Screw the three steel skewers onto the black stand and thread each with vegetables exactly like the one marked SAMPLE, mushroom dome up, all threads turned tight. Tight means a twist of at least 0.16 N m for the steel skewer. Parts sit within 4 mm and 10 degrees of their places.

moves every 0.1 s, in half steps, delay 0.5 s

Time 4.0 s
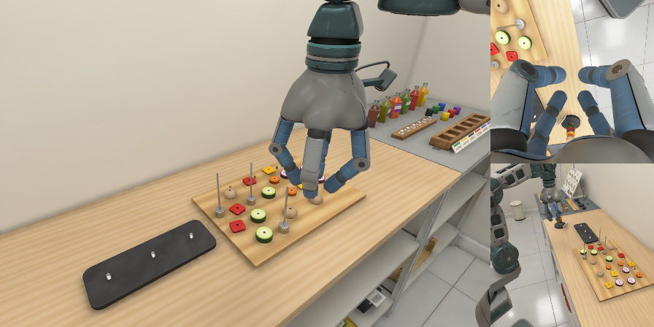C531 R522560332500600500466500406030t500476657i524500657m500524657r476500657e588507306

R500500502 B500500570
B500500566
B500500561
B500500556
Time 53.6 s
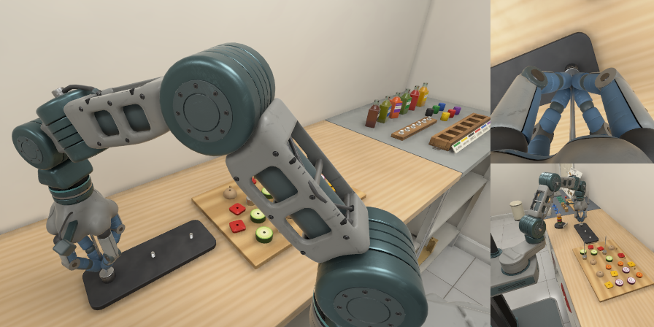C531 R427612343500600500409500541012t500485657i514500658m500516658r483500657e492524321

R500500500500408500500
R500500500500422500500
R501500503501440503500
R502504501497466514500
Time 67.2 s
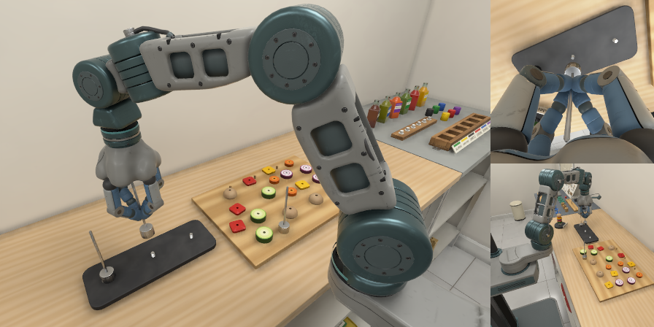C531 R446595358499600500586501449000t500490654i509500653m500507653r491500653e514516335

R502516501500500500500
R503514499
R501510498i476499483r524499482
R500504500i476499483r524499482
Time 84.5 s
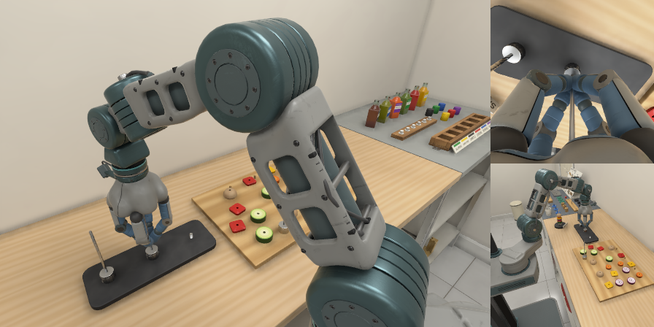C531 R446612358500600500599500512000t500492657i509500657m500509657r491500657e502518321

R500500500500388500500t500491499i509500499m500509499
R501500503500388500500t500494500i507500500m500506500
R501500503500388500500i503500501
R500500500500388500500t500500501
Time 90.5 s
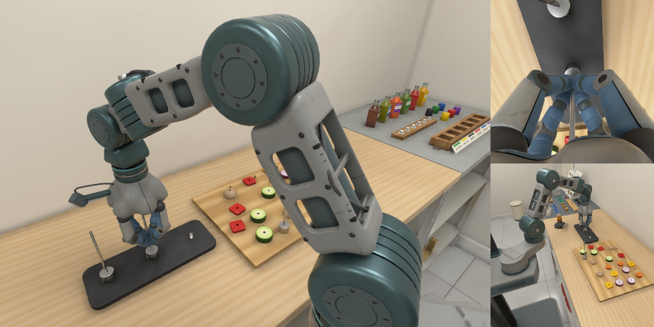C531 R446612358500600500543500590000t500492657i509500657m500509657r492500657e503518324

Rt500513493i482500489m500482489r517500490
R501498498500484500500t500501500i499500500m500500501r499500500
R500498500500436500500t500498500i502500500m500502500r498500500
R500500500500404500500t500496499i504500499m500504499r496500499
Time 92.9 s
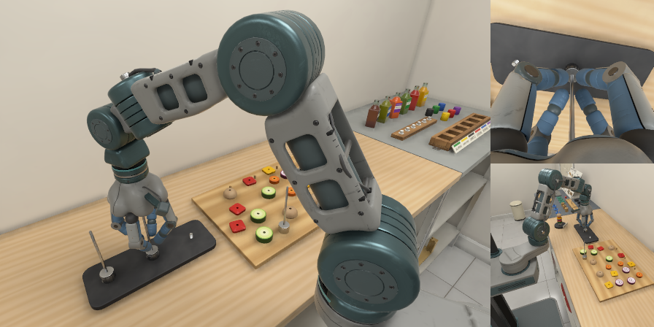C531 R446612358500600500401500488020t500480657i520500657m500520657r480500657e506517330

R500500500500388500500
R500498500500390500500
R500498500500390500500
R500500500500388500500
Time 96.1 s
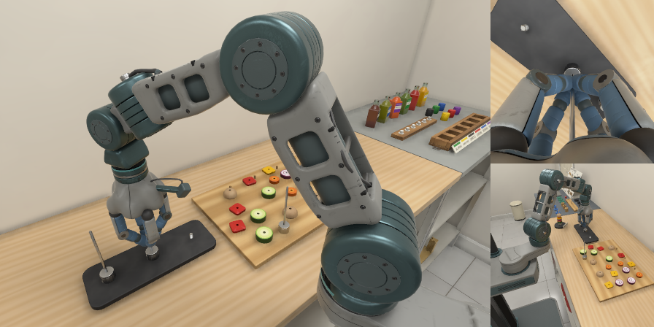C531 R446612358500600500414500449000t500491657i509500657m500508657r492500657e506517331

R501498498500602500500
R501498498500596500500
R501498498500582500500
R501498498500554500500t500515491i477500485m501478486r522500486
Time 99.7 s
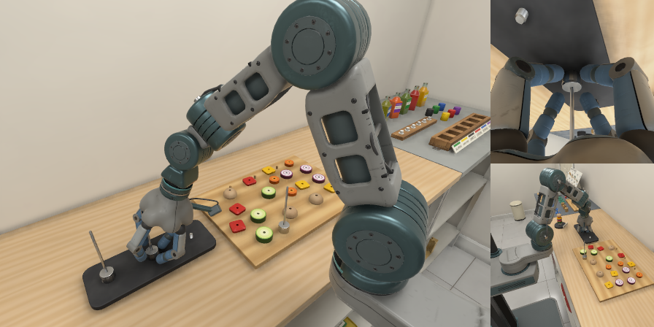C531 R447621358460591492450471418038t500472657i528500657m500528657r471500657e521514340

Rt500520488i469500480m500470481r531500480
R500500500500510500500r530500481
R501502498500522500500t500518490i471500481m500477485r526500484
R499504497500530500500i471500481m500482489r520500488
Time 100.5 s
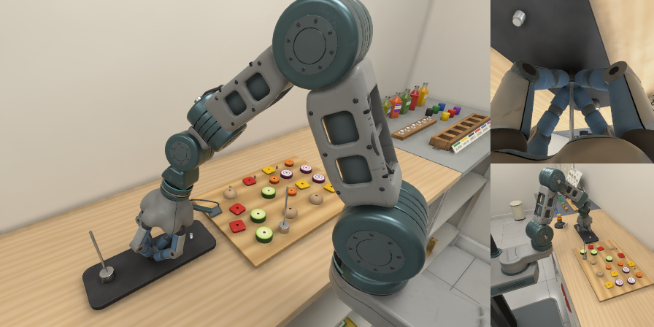C531 R447621358459591494446471421013t500481654i518500655m500513652r486500653e521513339

R498504499501538498500i472498482m501482489r522498487
R498504499499536497500i472498482m501482489r522498487
R497504501498536499500i472498481m501482488r522498486
R497504501500536500500i473498482m502482489r522498486
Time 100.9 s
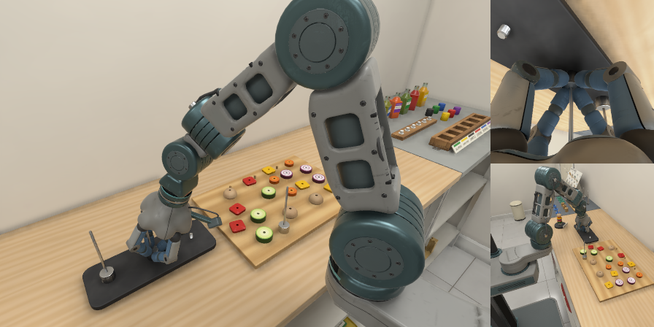C531 R447621357459591503430471435013t500481655i517500655m500513653r485500653e521512334

R497506501500536500500t500518490i474497482m502482488r523497485
R497506503498526499500i475497483m501482488r524497484
Ri477497485m501482488r525497483
Rt500518490i480497488m501482489r526497482
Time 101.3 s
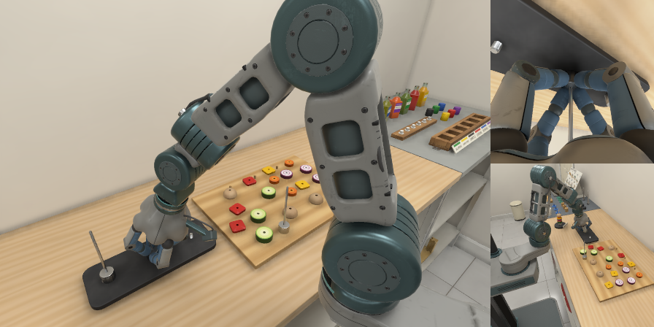C531 R447621357461591513416471454013t500481655i516500654m500513653r485500654e519511327

Ri481497489m501482489r526497482
Rt500516491i479500487m500478485r527500481
Rt500513494i484500491m500483489r522500486
Rt500502499i498500500m500497498r507500495
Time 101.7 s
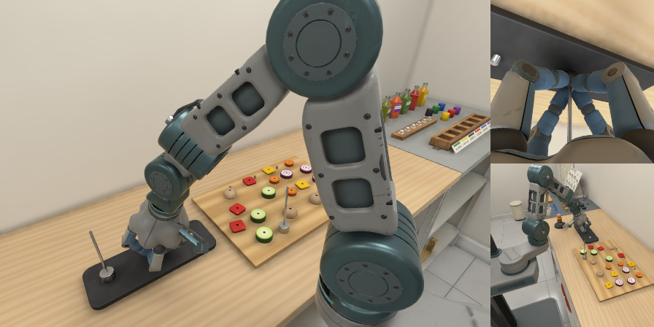C531 R447620356464591520409471471012t500482654i512500651m500513653r483500655e518510323

Rt500492503i513500505m500512503r492500501
Rt500490503i517500506m500516504r488500502
Rt500489504i519500507m500517505r486500504
Rt500495502m500509503r488500503
R502490501i504500501m500503501r496500501
R502478501t500497501i503500501r501500500
R497450501496502492500t500499500i501500500
R497426501491502484500t500501500i499500500
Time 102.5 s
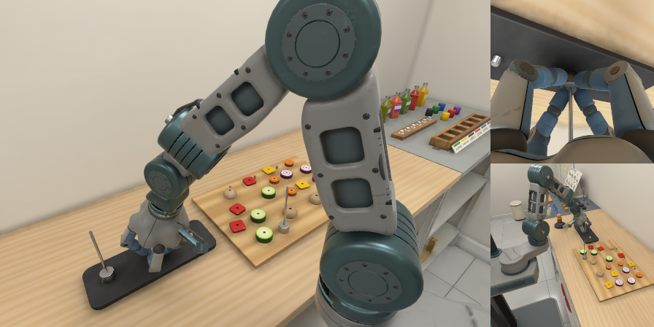C531 R447621357465591520409471472025t500476656i520500655m500520655r479500655e517511323

R495412502486504476500
R494408504481504470500i498500500
R495408502480504467500
R499416504479504469500
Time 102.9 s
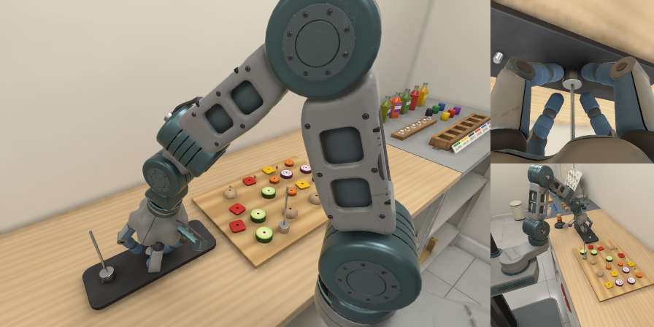C531 R447619357465591520408471473039t500471658i530500658m500529657r470500658e518510323

R514434507484498475500
R532458512490488481500t500504500i497500500m500498500r503500500
R550476514495476490500t500505498i494500498m500495498r506500498
R562488517497468497500t500502500i498500500m500499500r502500500
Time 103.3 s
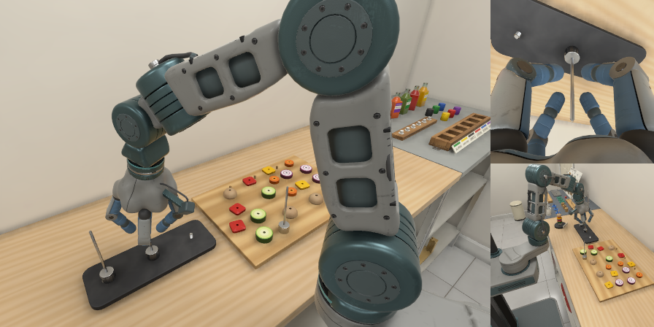C531 R447601357480597512404484477038t500472658i529500658m500529657r472500658e520510322

R572494518498462499500t500505498i493500497m500494498r506500497
R578498520500462500500t500500501i500500501m500501501r500500501
R578500520501462498500t500503499i495500499m500496499r505500499
R578500520501462498500t500498501i502500501m500500501r498500501
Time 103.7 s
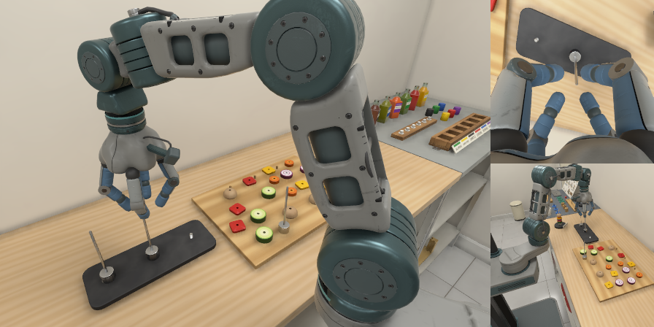C531 R450587358499600501403499476037t500473658i528500658m500528657r472500658e515512326

R579500523498462499500m500500501
R580498521498462499500
R580498521501462498500
R579500518501462498500
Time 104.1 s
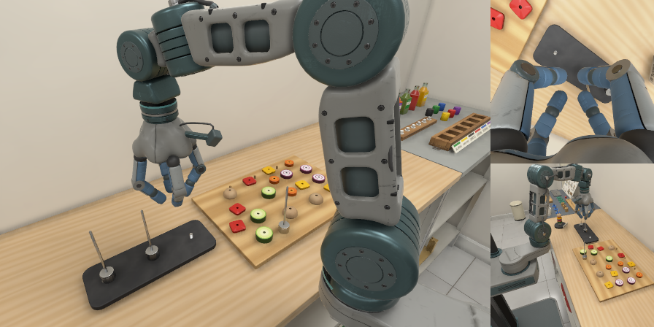C531 R465585362499600500413499451027t500478657i522500656m500524656r477500656e527509327

R579500518501462498500
R578500520499462497500
R578500520498462499500
R578500520500460500500
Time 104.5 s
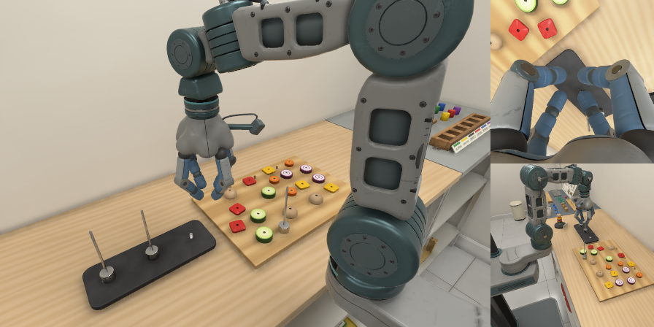C531 R482585367499600500430499428029t500476658i524500657m500524657r476500657e540507326

R578498520500462500500
R576498519501462498500
R564500517501468498500
R546500513500478500500
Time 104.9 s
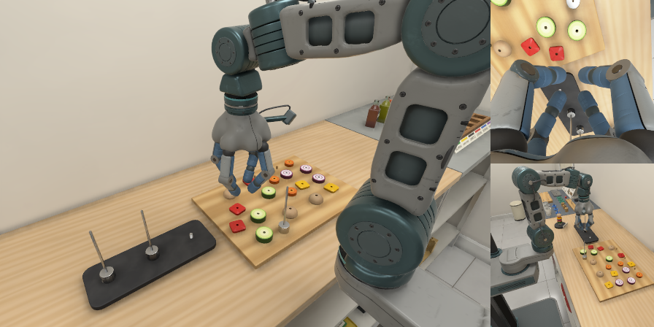C531 R499585371500600500454500411030t500476658i524500657m500525658r475500657e553507325

R525500507498488499500
R509500503
hold
hold
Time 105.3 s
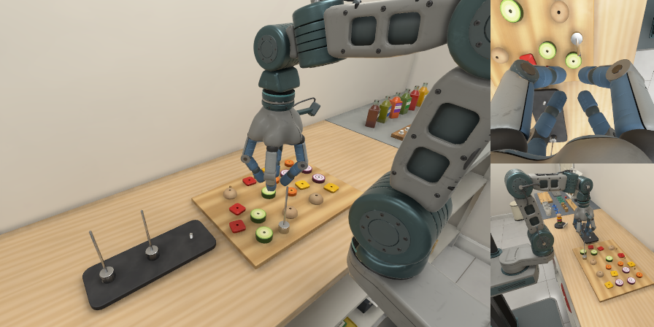C531 R515585375500600500481500402030t500476658i524500657m500525658r475500657e564507323

R498512499
R498528499
R500554500
R500576500t500505500i496500500m500495500r504500500
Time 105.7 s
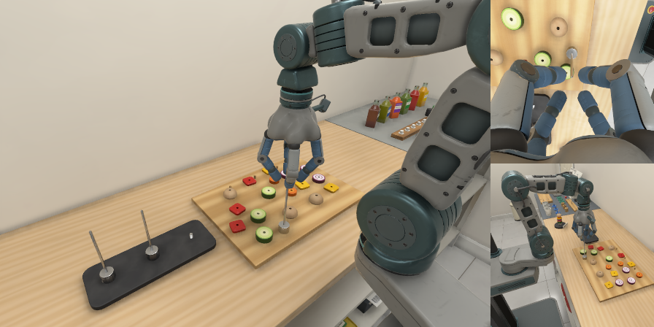C531 R522585377500600499492499400030t500476658i524500657m500525658r475500657e568508323

R500588500502500501500
R500584500t500505500i496500500m500495500r504500500
R502562501t500504500i496500500m500495500r504500500
R502538501i496500500r504500500
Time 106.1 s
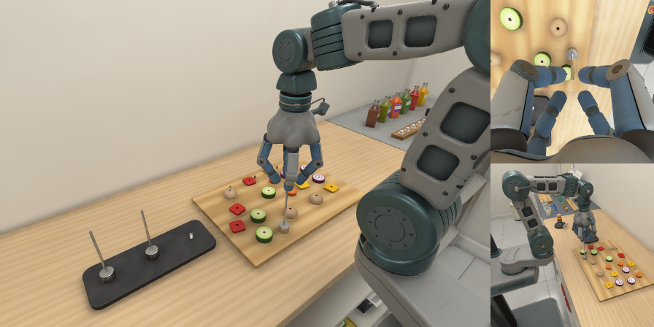C531 R522588377500600499492499400030t500476658i524500657m500525658r475500657e567507324

R500518500t500505497i493500497m500492496r507500497
R500506500t500501500i498500500m500499500r502500500
hold
Rt500502502i498500502m500498502r501500502
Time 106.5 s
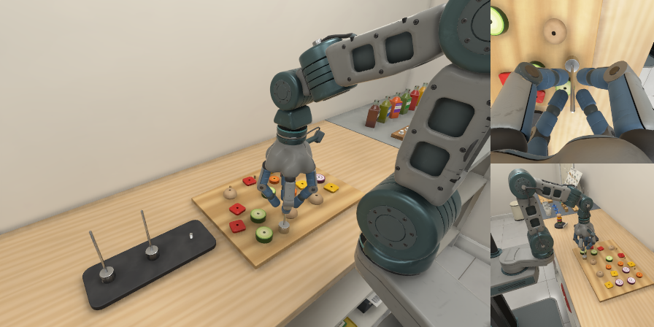C531 R522606377500600500492500400021t500481658i521500657m500520658r479500657e563507329

Rt500504500i497500501r503500501
Rt500506500i496500500m500495500r504500500
Rt500506500i495500500m500494500r505500500
Rt500505500i495500500m500494500r505500500
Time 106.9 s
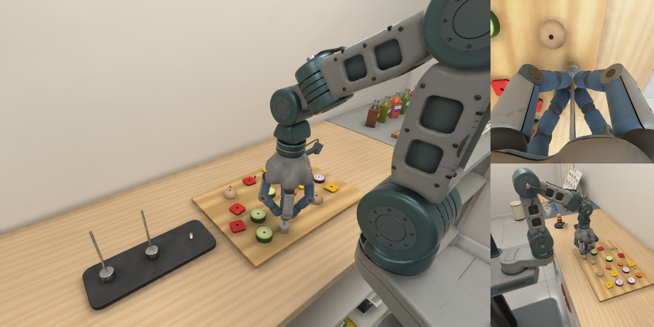C531 R522611377500600500492500400011t500485657i516500656m500515656r484500656e561506331

Rt500502500i494500500m500494500r505500500
Rt500501499i493500499m500499499r507500499
Rt500504498i497500498m500495497r504500498
Rt500513493i485500490m500482489r516500490
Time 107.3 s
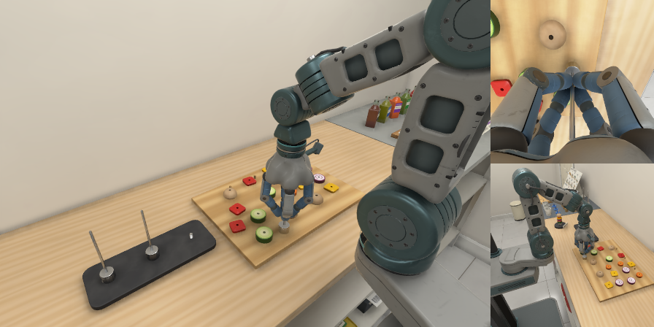C531 R522611377500600500492500400005t500488658i513500658m500512658r486500657e561506331

Rt500521488i473500480m500470480r526500482
R500498500t500520488i472500481r526500482
R500492500t500518489i475500483m500472482r523500484
R500484500i476500484r523500485
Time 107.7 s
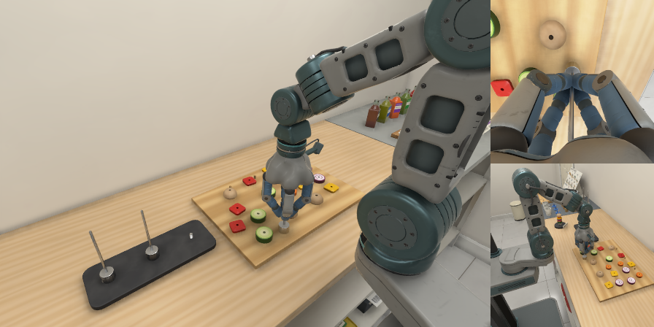C531 R522611377500600500492500400002t500489659i510500659m500511659r489500659e561506331

R500470500
R500458500
R500458500t500519488i474500482m500471480r524500483
R500470500t500521487i471500479m500468477r527500481
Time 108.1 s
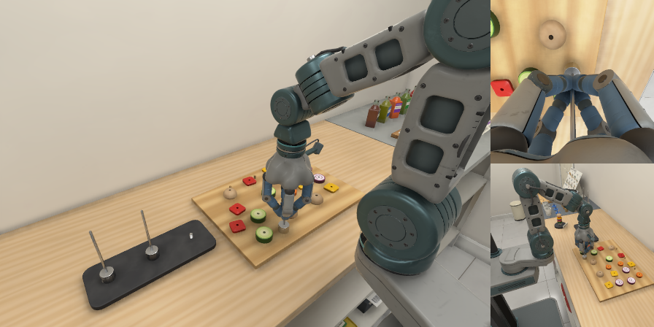C531 R522611377500600500492500400000t500492658i509500657m500509658r491500657e561506331

R500484500t500523485i468500476m500465474r530500478
Rt500524484i467500474m500464472r531500476
hold
hold
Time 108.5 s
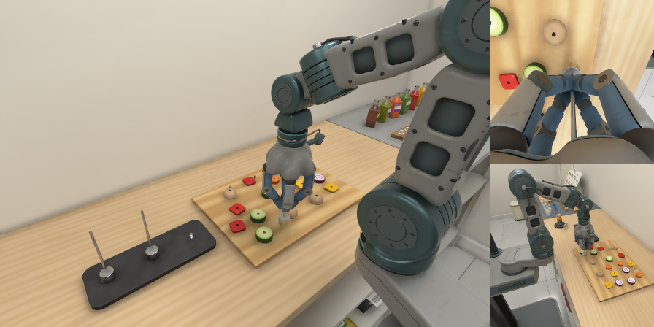C531 R522604377500600500492500400000t500492658i509500657m500509658r491500657e564507328

R485498499500492500500
R469496497500486500500
R448494496500476500500
R434490493500468500500
R426490492500464500500
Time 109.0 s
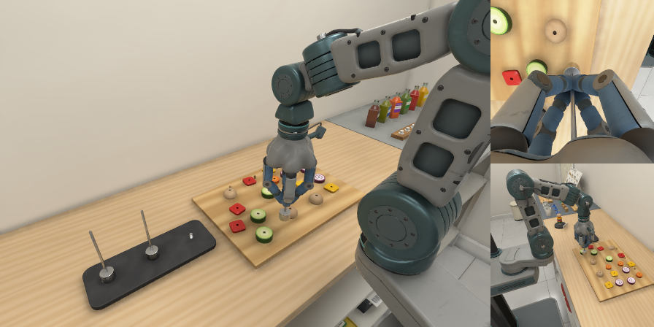C531 R522601377500600500492500400000t500492658i508500657m500509658r491500657e565507327

R422490492500462500500
R422490492500462500500
R424490493500464500500
R424488491499464502500i467501475m501464472r531501477
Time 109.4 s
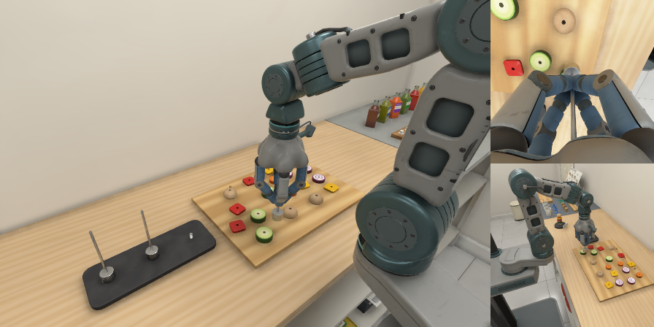C531 R516600377500600500502500400000t500492658i508500657m500509658r491500657e562507329

R424488491501462503500
R424490493501462503500
R424490493500464500500
R424490493500464500500
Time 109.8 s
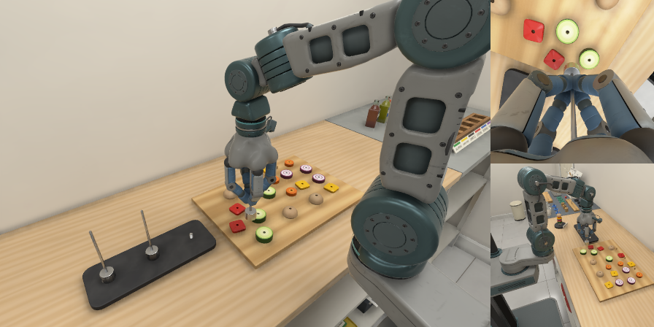C531 R499598375501600500530500405000t500492658i508500657m500509658r491500657e552507334

R428490493501466503500i467501475m501464472r531501477
R444492494501472503500i467501475m501464472r530501478
R463494497500482500500i467501475m501464472r530501478
R481498499500490500500i467501475m501464472r530501478
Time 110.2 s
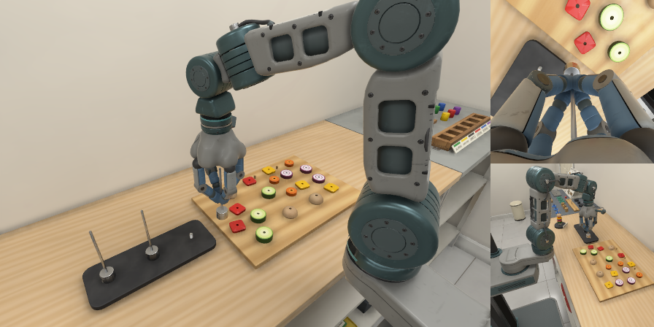C531 R483596373500600500555500417000t500492658i508500657m500509658r491500657e541508337

R494500500i467501475m501464472r530501478
R501498498501500503500i467501475m501464472r530501478
Ri467501475m501464472r530501478
Ri467501475m501464472r530502478
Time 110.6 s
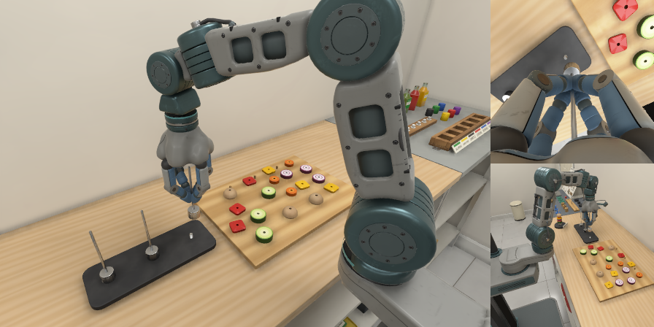C531 R468594372500600500574500433000t500492658i508500657m500509658r491500657e530511339

R499502502i467501475m501464472r530502478
R501512503t501524484i467502475m501464472r530502478
R501524503t501524484i467502475m502464472r530502478
R501544503t501524484i467502475m502464472r530502478
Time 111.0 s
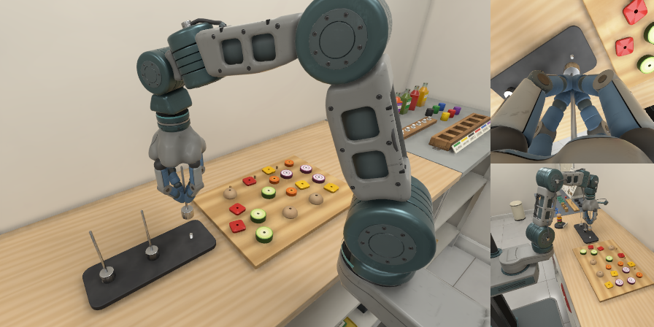C531 R465594372500600500577500436000t500492658i508500657m500509658r491500657e528512339

R501556503t501524484i467502475m502464472r530502478
R501552503t501524484i467502475m502464472r530502478
R501536503500500500500t501524484i467502475m502464472r530502478
R500524500i467502474m502464471r530502478
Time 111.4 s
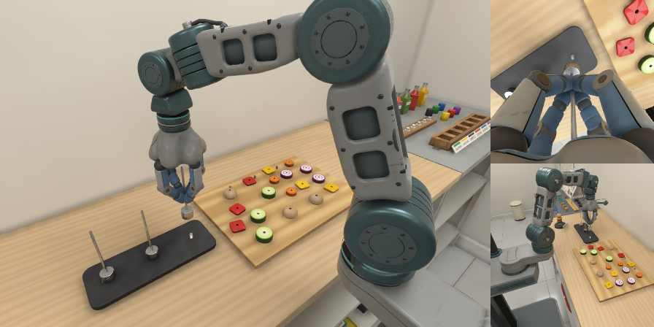C531 R465595372500600500577501436000t500492658i508500657m500509658r491500657e528512339

R501518498t501524483i467502474m502464471r530502478
R500514496t501524483i467502474m502464471r530502478
R500516496t501524484i467502475m502464472r530502479
Rt501524484i467502475m502464472r530502478
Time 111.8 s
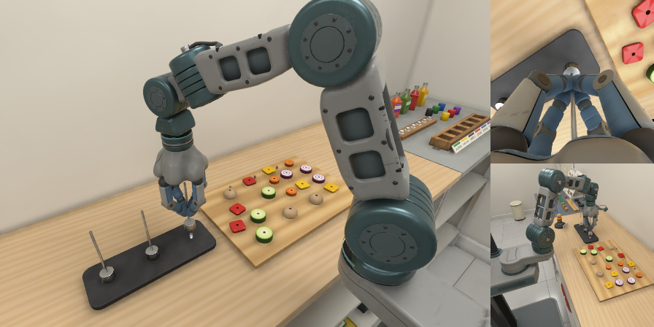C531 R466605372500600500577500436000t500492658i508500657m500509658r491500657e525513341

Rm500464473r532500475
hold
R501516496
hold
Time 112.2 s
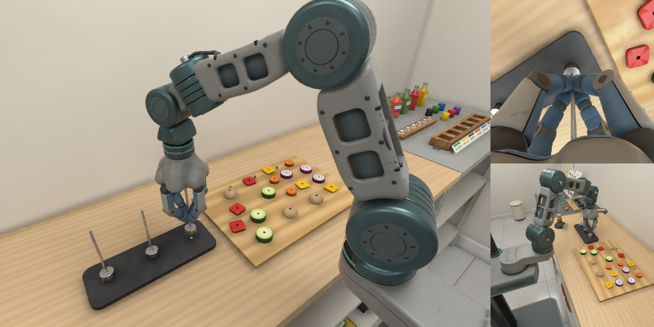C531 R466608372500600500576501436000t500492657i508500657m500509658r491500657e524514342

R501514498
R501500498
R501482498
R499450497
R500424500
